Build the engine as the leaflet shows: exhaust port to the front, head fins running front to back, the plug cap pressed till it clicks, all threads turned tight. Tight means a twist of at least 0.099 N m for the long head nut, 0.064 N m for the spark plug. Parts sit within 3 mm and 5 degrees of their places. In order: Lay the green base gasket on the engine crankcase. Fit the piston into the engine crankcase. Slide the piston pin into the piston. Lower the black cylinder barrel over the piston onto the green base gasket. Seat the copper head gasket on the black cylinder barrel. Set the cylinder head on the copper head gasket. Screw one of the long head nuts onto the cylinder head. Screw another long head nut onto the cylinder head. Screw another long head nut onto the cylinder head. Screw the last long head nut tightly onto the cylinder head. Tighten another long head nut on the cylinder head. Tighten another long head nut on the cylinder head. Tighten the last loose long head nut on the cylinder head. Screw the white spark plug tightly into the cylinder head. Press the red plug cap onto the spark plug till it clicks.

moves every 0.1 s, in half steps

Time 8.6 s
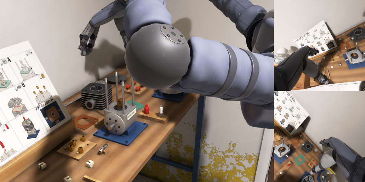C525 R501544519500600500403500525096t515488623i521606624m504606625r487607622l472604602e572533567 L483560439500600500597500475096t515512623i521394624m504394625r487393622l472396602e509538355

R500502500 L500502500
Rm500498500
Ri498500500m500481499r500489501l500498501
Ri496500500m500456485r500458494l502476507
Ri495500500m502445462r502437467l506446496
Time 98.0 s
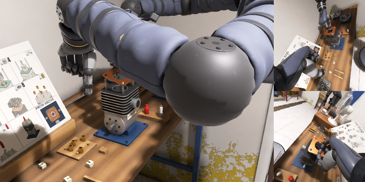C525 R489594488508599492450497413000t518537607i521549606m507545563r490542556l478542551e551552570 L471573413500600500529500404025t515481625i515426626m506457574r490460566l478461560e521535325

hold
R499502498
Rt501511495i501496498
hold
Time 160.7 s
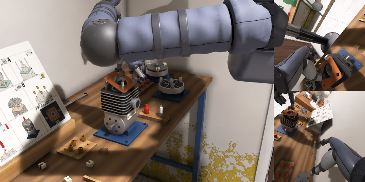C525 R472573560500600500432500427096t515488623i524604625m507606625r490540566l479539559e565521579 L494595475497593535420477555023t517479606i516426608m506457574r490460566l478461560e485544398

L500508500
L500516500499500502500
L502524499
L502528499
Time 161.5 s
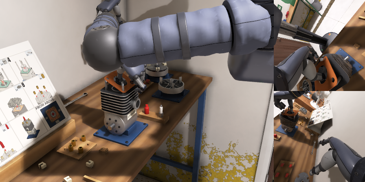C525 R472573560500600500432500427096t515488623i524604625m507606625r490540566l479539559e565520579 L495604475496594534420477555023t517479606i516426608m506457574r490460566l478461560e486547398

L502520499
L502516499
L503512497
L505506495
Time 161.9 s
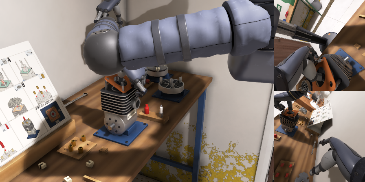C525 R472574560500600500432500427096t515488623i524604625m507606625r490540566l479539559e565520579 L495607474496594534420477555023t517479606i516426608m506457574r490460566l478461560e486549398

L508502494
L507498496
L507496496
L505494497
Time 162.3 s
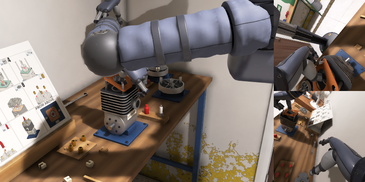C525 R472574560500600500432500427096t515488623i524604625m507606625r490540566l479539559e565520579 L497606474496594534420477555023t517480606i516426608m506457574r490460566l478461560e486549397

L502492499t499500500
L501492498
L501494498
hold
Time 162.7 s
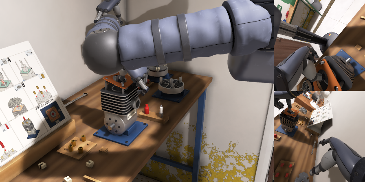C525 R472574560500600500432500427096t515488623i524604625m507606625r490540566l479539559e565520579 L497604474496594534420477555024t516480606i516426608m506457574r490460566l478461560e486549397

L502498501t499499500
hold
hold
L500502500
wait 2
Lt500500499
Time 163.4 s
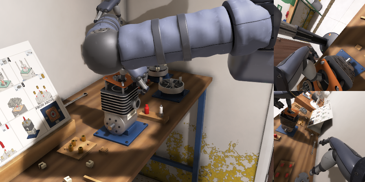C525 R472573560500600500432500427096t515488623i524604625m507606625r490540566l479539559e565520579 L497604474496594534420477555023t516480607i516426608m506457574r490460566l478461560e486548397

hold
Lt501500500
hold
hold
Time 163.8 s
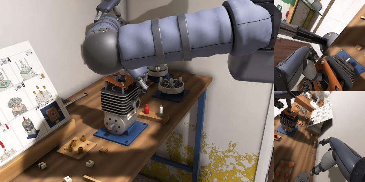C525 R472573560500600500432500427096t515488623i524604625m507606625r490540566l479539559e565520579 L497604474496594534420477555023t517480606i516426608m506457574r490460566l478461560e486548397

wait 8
Lt500500499
hold
hold
hold
hold
hold
Lt500500501
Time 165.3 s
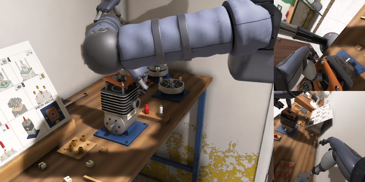C525 R472573560500600500432500427096t515488623i524604625m507606625r490540566l479539559e565520579 L497604474496594534420477555023t517480606i516426608m506457574r490460566l478461560e486548397

Lt501500501
hold
hold
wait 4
Lt500500499
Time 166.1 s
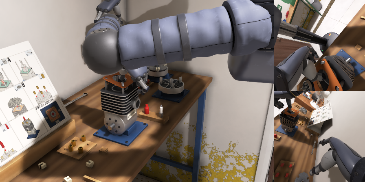C525 R472573560500600500432500427096t515488623i524604625m507606625r490540566l479539559e565520579 L497604474496594534420477555023t518480607i516426608m506457574r490460566l478461560e486548397

hold
hold
Lt499500500
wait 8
Lt500500501
hold
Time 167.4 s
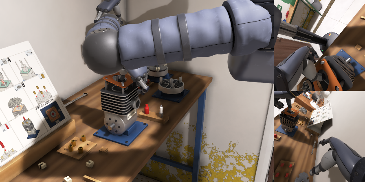C525 R472573560500600500432500427096t515488623i524604625m507606625r490540566l479539559e565520579 L497604474496594534420477555023t517480606i516426608m506457574r490460566l478461560e486548397

Lt501500500
hold
L500498500
L500496500
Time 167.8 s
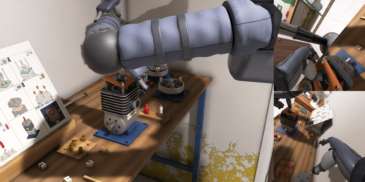C525 R472573560500600500432500427096t515488623i524604625m507606625r490540566l479539559e565520579 L497604474496594534420477555023t518480606i516426608m506457574r490460566l478461560e486548397

L500496500
L500496500
L498496499
L498496499
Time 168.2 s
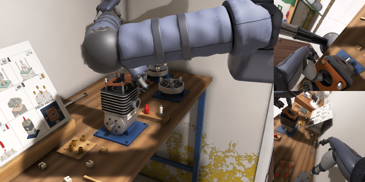C525 R472574560500600500432500427096t515488623i524604625m507606625r490540566l479539559e565520579 L497603474496594534420477555024t518480607i516426608m506457574r490460566l478461560e486548397

L500496500
L500496500
Lt499500499
hold
Lt498500499
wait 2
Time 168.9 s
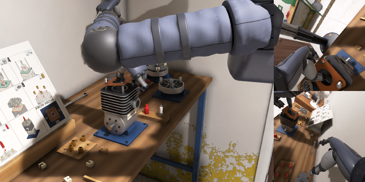C525 R472574560500600500432500427096t515488623i524604625m507606625r490540566l479539559e565520579 L496602474497594534420477555024t518480607i516426608m506457574r490460566l478461560e486548397

hold
L502498499t498499498
hold
Lt499499498
hold
Lt500499499
hold
Lt500499498
hold
hold
hold
hold
hold
hold
hold
Lt500500499
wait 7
Lt500499498
hold
hold
hold
hold
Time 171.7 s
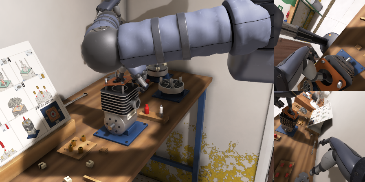C525 R472574560500600500432500427096t515488623i524604625m507606625r490540566l479539559e565520579 L496602474497594534420477555023t520480606i516426608m506457574r490460566l478461560e486548397

hold
Lt500500499
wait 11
L501500498
L501502498
L501506496
L501510498t499500500
L501512498
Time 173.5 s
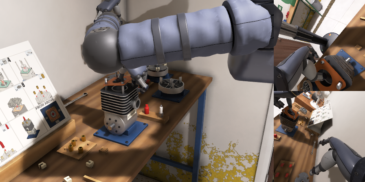C525 R472573560500600500432500427096t515488623i524604625m507606625r490540566l479539559e565520579 L496603474497594534420477555023t520480605i516426608m506457574r490460566l478461560e486548397

L500514500t498500501
L498516501t498500501
L498514501t498500501
L500512500
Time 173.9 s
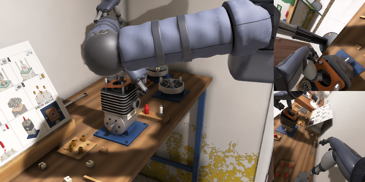C525 R472574560500600500432500427096t515488623i524604625m507606625r490540566l479539559e565520579 L496606474496594534420477555023t517480606i516426608m506457574r490460566l478461560e486550397

L500510500t499500500
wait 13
Lt499501501
hold
hold
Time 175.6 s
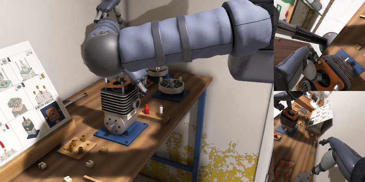C525 R472573560500600500432500427096t515488623i524604625m507606625r490540566l479539559e565520579 L496607474496594534420477555024t516480606i516426608m506457574r490460566l478461560e486550397

hold
hold
hold
Lt501500500
hold
hold
hold
Lt501499500
hold
hold
hold
hold
hold
hold
hold
hold
hold
hold
hold
hold
hold
hold
Lt501499500
Lt502500500
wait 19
Lt500500501
hold
hold
hold
hold
hold
hold
hold
hold
Lt500501500
hold
hold
hold
hold
Lt500499500
Lt500499500
Lt500500501
Lt500501500
hold
hold
hold
Lt500500501
hold
Lt499499501
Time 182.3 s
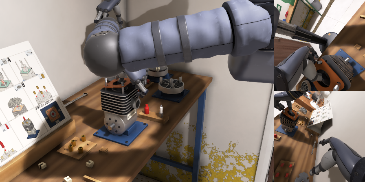C525 R472573560500600500432500427096t515488623i524604625m507606625r490540566l479539559e565520579 L496607474496594534420477555023t517480607i516426608m506457574r490460566l478461560e486550397

hold
hold
hold
hold
hold
hold
Lt500500499
hold
hold
hold
Lt500500501
hold
hold
hold
hold
hold
hold
hold
Lt500501500
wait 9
Lt500500501
hold
hold
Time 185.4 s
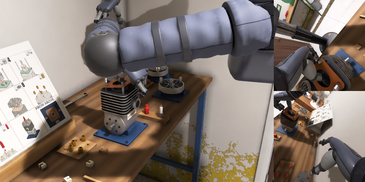C525 R472573560500600500432500427096t515488623i524604625m507606625r490540566l479539559e565520579 L496607474496594534420477555023t516479606i516426608m506457574r490460566l478461560e486550397

hold
hold
hold
hold
hold
Lt500499500
hold
hold
hold
hold
hold
hold
hold
Lt501500500
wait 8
Lt501500500
hold
hold
hold
Lt501500500
hold
hold
hold
hold
hold
hold
Lt499508504i499493503
L501502498t497516513i499485515
Lt498523517i499483517
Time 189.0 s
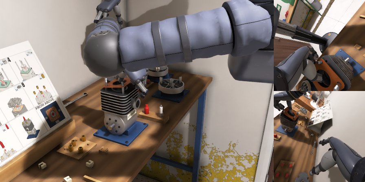C525 R472573560500600500432500427096t515488623i524604625m507606625r490540566l479539559e565520579 L496607474496594534420477555034t517487612i515418614m506457574r490460566l478461560e486550397

Lt502513513
Lt500504505
hold
Lt499499500
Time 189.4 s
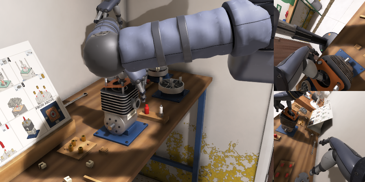C525 R472573560500600500432500427096t515488623i524604625m507606625r490540566l479539559e565520579 L496607474496594534420477555052t516499624i515408626m506457574r490460566l478461560e486550397

Lt499500500
L502502501
L502500501
L502500499
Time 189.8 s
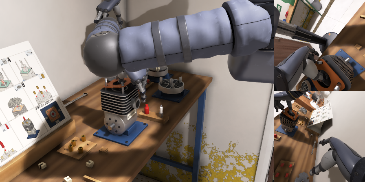C525 R472573560500600500432500427096t515488623i524604625m507606625r490540566l479539559e565520579 L496607474496594534420477555052t515499624i515408626m506457574r490460566l478461560e486550397

L503498497
L503498497
L502498499
L502500499496500499500e498488501
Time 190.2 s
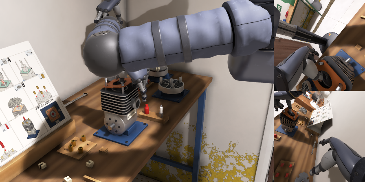C525 R472573560500600500432500427096t515488623i524604625m507606625r490540566l479539559e565520579 L497606473496594534420477555052t515499624i515408626m506457574r490460566l478461560e486550397

L502498499493500496500e497486510
L502496499491500494500
L502494499492500492500
L501496498492498492500
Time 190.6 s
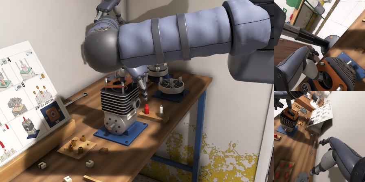C525 R472573560500600500432500427096t515488623i524604625m507606625r490540566l479539559e565521579 L498605473501596528419484556052t515499624i515408626m506457574r490460566l478461560e486548399

L501496498492498492500
L501496498490500491500
L501496498490500491500
R500502500 L501496498491500494500
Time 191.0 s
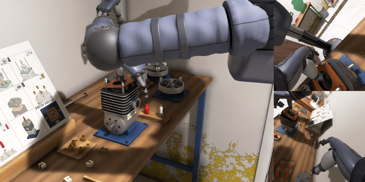C525 R472573560500600500432500427096t515488623i524604625m507606625r490540566l479539559e565521579 L498603472507597521418494556052t515499624i515408626m506457574r490460566l478461560e486548402

L501494498491498494500
L501490498493498494500
L502486499495500495500
L500478500
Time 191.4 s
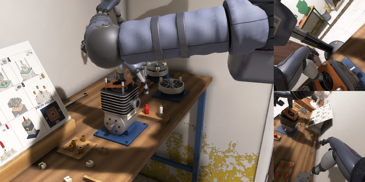C525 R472573560500600500432500427096t515488623i524604625m507606625r490540566l479539559e565521579 L498600472511598517417500556052t515499624i515408626m506457574r490460566l478461560e486548404

L500466500
L500454500
L501448498e494460498
L501454498e494450498
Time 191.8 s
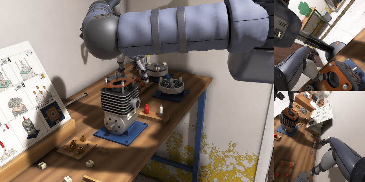C525 R472573560500600500432500427096t515488623i524604625m507606625r490540566l479539559e565520579 L498590472511598517417499556052t515499624i515408626m506457574r490460566l478461560e485543404

L500466500e496456499
L500480500e498470499
hold
hold
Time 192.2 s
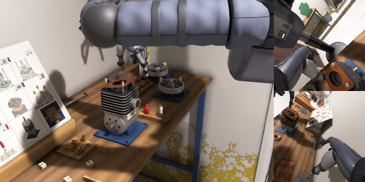C525 R472573560500600500432500427096t515488623i524604625m507606625r490540566l479539559e565520579 L498586472511598517417499556052t515499624i515408626m506457574r490460566l478461560e485537404

hold
hold
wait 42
L505508497
L510514492
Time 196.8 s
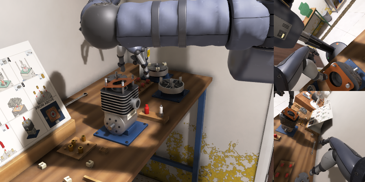C525 R472573560500600500432500427096t515488623i524604625m507606625r490540566l479539559e565520579 L499587471511598517417500556052t515499624i515408626m506457574r490460566l478461560e485537404

L516522488
L518528486
L516528488
L510526492
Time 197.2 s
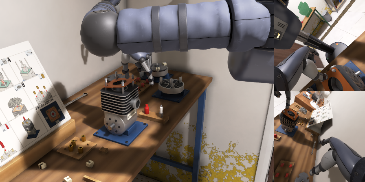C525 R472573560500600500432500427096t515488623i524604625m507606625r490540566l479539559e565520579 L502592469511598517417499556052t515499624i515408626m506457574r490460566l478461560e485540401

L505522497499498498500
L502518501
L500514500500500500500
L500512500
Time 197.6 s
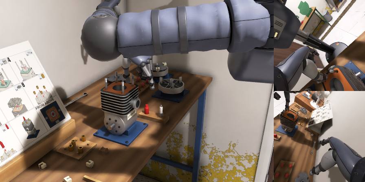C525 R472573560500600500432500427096t515488623i524604625m507606625r490540566l479539559e565520579 L503595469512598517417500556052t515499624i515408626m506457574r490460566l478461560e485542401

L501512498
L500514500
L500514500
L500512500
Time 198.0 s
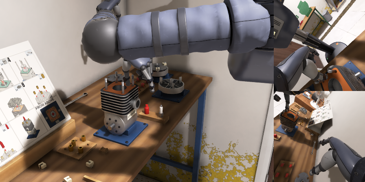C525 R472573560500600500432500427096t515488623i524604625m507606625r490540566l479539559e565520579 L503598469512598517417500556052t515499624i515408626m506457574r490460566l478461560e485544401

L500508500
L500506500
hold
hold
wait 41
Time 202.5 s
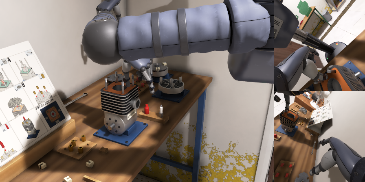C525 R472573560500600500432500427096t515488623i524604625m507606625r490540566l479539559e565520579 L503599469512598517417500556052t515499624i515408626m506457574r490460566l478461560e485544401

L500498500e498486499
L500494500
L500482500
L501472498
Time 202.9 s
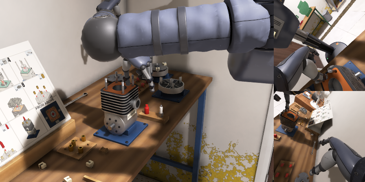C525 R472573560500600500432500427096t515488623i524604625m507606625r490540566l479539559e565521579 L503597469512598517417500556052t515499624i515408626m506457574r490460566l478461560e485542401

L501458498
L500450500
L500450500
L502458501e499470498
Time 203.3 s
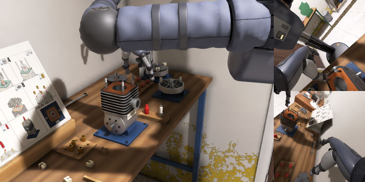C525 R472573560500600500432500427096t515488623i524604625m507606625r490540566l479539559e565521579 L503586469511598517417500556052t515499624i515408626m506457574r490460566l478461560e485538401

L500470500e499472498
Re498496499 L500482500
L500492500
hold
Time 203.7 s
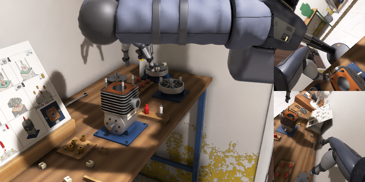C525 R472573560500600500432500427096t515488623i524604625m507606625r490540566l479539559e565520579 L503581469511598517417500556052t515499624i515408626m506457574r490460566l478461560e484534401

hold
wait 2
Li500499500
Lt500503500i502496500m499499509
Lt500507500i505491500m499489531
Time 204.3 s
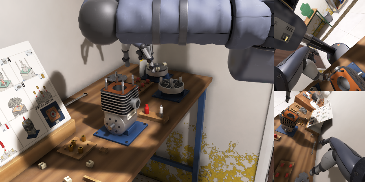C525 R472573560500600500432500427096t515488623i524604625m507606625r490540566l479539559e565520579 L503581469512598517417500556055t515501624i516405626m506457580r490460566l478461560e484534401

Lt500511499i506492500m499462547
Lt500510498i507492498m501447539
Lt500506499m501450518
Lm501474502
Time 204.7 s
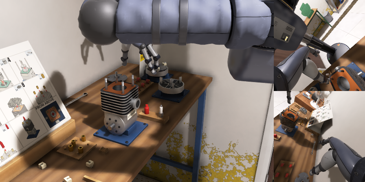C525 R472573560500600500432500427096t515488623i524604625m507606625r490540566l479539559e565520579 L503581469512598517417500556096t515512623i524398626m506401626r490460566l478461560e484534401

Lm500487499
hold
Lm500497500
L497502497500496500500t500488502i500505500m500510500
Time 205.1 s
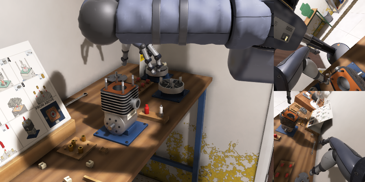C525 R472573560500600500432500427096t515488623i524604625m507606625r490540566l479539559e565520579 L503581469511598517417500555096t515512623i524399626m506394625r490460566l478461560e484534401

L494502492500488500500t500483502i500509500m500512500
L488504482500474500500m500512500
L479504472498458501500t500490500m500512500
L471506463498442501500t500491499i500506499m500512500
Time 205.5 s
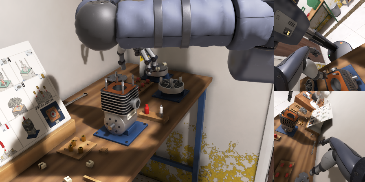C525 R472573560500600500432500427096t515488623i524604625m507606625r490540566l479539559e565520579 L499582464506598518406500534069t515494625i524408626m506411625r490460566l478461560e484535393

L464506457498428499500t500490499i500509499m500512500
L461506452498420499500t500490500i500510500m500510500e514494394
Re498496499 L459506452496416499500t500496500i500510500m500505500
L459506452496416499500t500497500i500505500m500504500
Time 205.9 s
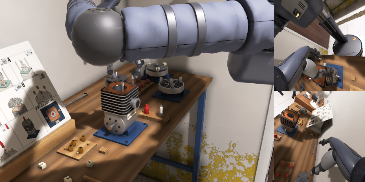C525 R472573560500600500432500427096t515488623i524604625m507606625r490540566l479539559e565521579 L490582454496599516403500474048t515484624i524421626m506422625r490460566l478461560e487534372

L459510452496416499500t500502500i500501500m501500500
L459518452496418499500t500495500i500502500m500504500
L457522453499418498500t500499500m500501500
L459528454499416498500t500495499i500503499m500503499
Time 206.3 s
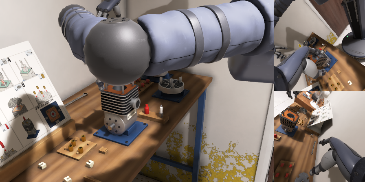C525 R472573560500600500432500427096t515488623i524604625m507606625r490540566l479539559e565520579 L480586444489599509437500423043t515482624i524423625m506425625r490460566l478461560e495534352

L459532454497416497500t500501500i500501500m500499500e542492435
L457534453499416498500e540486442
L457536453499416498500
L457536453501418496500
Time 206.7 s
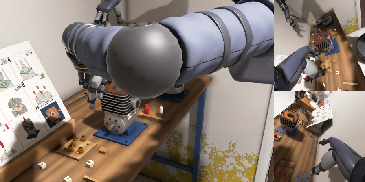C525 R472573560500600500432500427096t515488623i524604625m507606625r490540566l479539559e565521579 L471594433489599500494500400044t515483624i524424625m506424625r490460566l478461560e504533340

L457536453501418496500
L457536453501416496500
L457534453501416496500
L457536453501416496500
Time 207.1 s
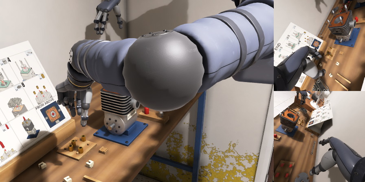C525 R472573560500600500432500427096t515488623i524604625m507606625r490540566l479539559e565521579 L462601423493600496553500415044t515483624i524424626m506424625r490460566l478461560e510535334

L455536453501414498500
L455536453502414499500
L453536452502416499500e491518510
L453536450502416501500e482514520
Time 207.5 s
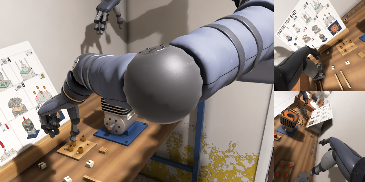C525 R472573560500600500432500427096t515488623i524604625m507606625r490540566l479539559e565520579 L452608412498600495593500463044t515483624i524424626m506424625r490460566l478461560e510539334

L455536451502414501500
L455538453502414499500
L455538451502414501500
L455536451502416501500
